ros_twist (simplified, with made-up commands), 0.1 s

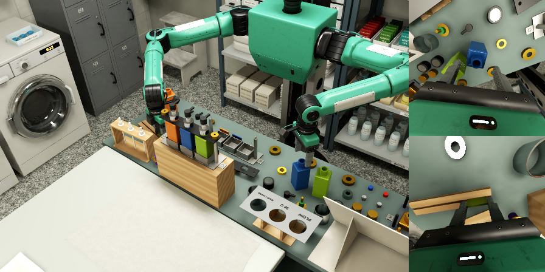R 676 -239 49, 1 1 -100, 22 98 2, 45. L 551 356 152, 0 0 -100, -59 -81 0, 72. Base. Camera 1535 810 1162, -56 -52 -65, -64 77 -7

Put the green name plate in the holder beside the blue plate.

right_twist: {linear: {x: 0.000, y: -0.001, z: 0.080}, angular: {x: 0.00, y: 0.00, z: 0.00}}
right_gripper: {position: 0.040}
left_twist: {linear: {x: 0.000, y: 0.000, z: 0.000}, angular: {x: 0.00, y: 0.00, z: 0.00}}
left_gripper: {position: 0.072}
cmd_vel: {linear: {x: 0.000, y: 0.000}, angular: {z: 0.00}}
